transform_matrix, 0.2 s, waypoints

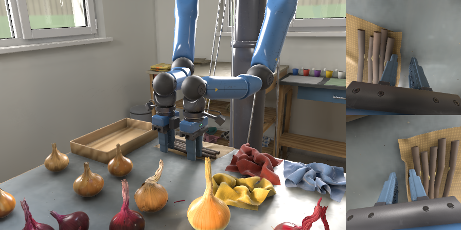R 514 -17 22, 0 0 -100, -100 0 0, 26. L 515 96 22, 0 0 -100, 100 0 0, 26. Base. Camera 1262 589 452, -75 -58 -31, -60 80 -3
right matrix: -0.004 -1.000 -0.002 0.514 -1.000 0.004 -0.002 -0.017 0.002 0.002 -1.000 0.022; gripper: 0.026
left matrix: 0.002 1.000 0.000 0.515 1.000 -0.002 -0.004 0.096 -0.004 0.000 -1.000 0.022; gripper: 0.026
base: 0.000 0.000 0.000

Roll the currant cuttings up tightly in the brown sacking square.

right matrix: -0.004 -1.000 0.000 0.513 -1.000 0.004 -0.001 -0.017 0.001 0.000 -1.000 0.019; gripper: 0.020
left matrix: 0.002 1.000 0.000 0.514 1.000 -0.002 -0.004 0.096 -0.004 0.000 -1.000 0.019; gripper: 0.020
